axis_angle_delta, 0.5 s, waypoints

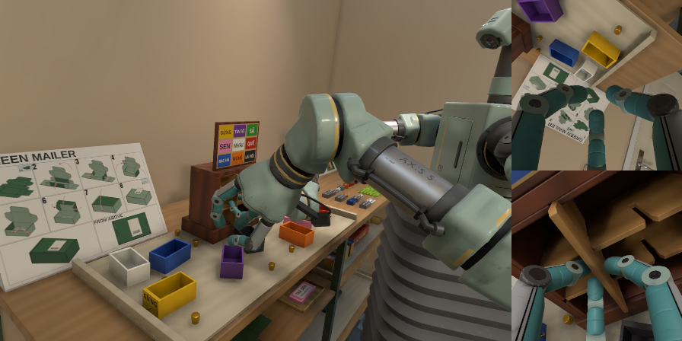R 645 -30 137, 88 -41 -22, -40 -42 -82, 14, tips 0 -14 145, 15 9 147, -12 5 145. L 522 382 240, 55 -31 -77, -45 67 -59, 24, tips 0 20 147, 17 -10 147, -17 -10 147. Base. Camera 388 837 456, 22 -95 -24, -97 -24 9

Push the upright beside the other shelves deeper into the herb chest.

right position: -3.2 0.4 -0.1; rotation: -0.01 -0.98 0.19 5.9; gripper: 1.7; thumb: 0.0 -0.3 0.1; index: 0.0 -0.1 0.0; middle: -0.2 0.3 0.1
left gripper: 2.3; thumb: 0.0 0.0 -0.1; middle: 0.0 0.0 0.0
base: 0.0 0.0 0.0
